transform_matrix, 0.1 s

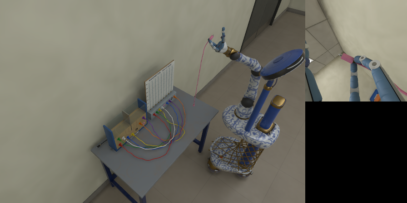R 378 340 953, 57 61 56, 38 41 -83, 72, tips 0 -113 126, 8 -1 147, -11 -1 147. Base. Camera -240 1595 1768, 47 -50 -72, -75 -67 -3
matrix: 0.732 0.379 0.566 0.378 -0.681 0.412 0.605 0.340 -0.004 -0.829 0.560 0.953; gripper: 0.072; thumb: 0.000 -0.113 0.126; index: 0.008 -0.001 0.147; middle: -0.011 -0.001 0.147
base: 0.000 0.000 0.000

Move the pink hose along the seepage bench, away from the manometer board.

matrix: 0.732 0.380 0.566 0.378 -0.682 0.412 0.605 0.341 -0.003 -0.829 0.560 0.954; gripper: 0.058; index: -0.004 -0.005 0.140; middle: 0.000 -0.001 0.142
base: 0.002 0.028 0.001
